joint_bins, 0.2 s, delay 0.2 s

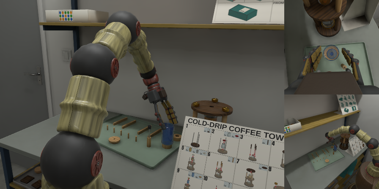R joints 4 34 22 69 -28 71 128, 662 -170 953, -24 -43 -87, -87 49 0, 77. Torso joints 188. Base. Camera -361 -225 1397, 94 17 -28, 19 -98 2

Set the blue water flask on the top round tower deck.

128 129 129 128 128 126 129 149 128 128 128 128
